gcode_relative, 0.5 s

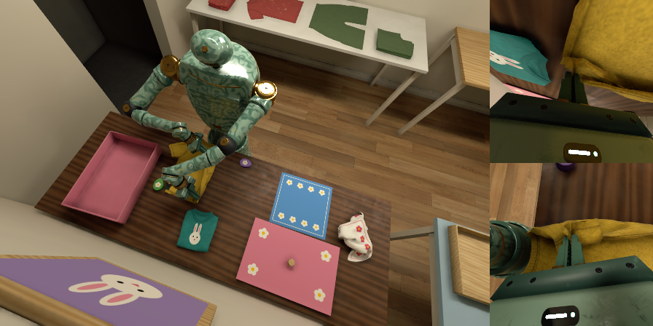R 328 5 48, 1 64 -77, 95 24 21, 4. L 586 56 41, 9 52 -85, -99 -5 -14, 4. Base. Camera 811 345 1124, -42 -10 -90, -32 95 5

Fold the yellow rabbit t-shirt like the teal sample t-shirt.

T1 G91 G1 X-1.9 Y-1.8 Z-10.2 A0.0 B0.0 C0.0 S13.6
T2 G91 G1 X0.2 Y1.1 Z-6.4 A0.0 B0.0 C0.0 S13.5
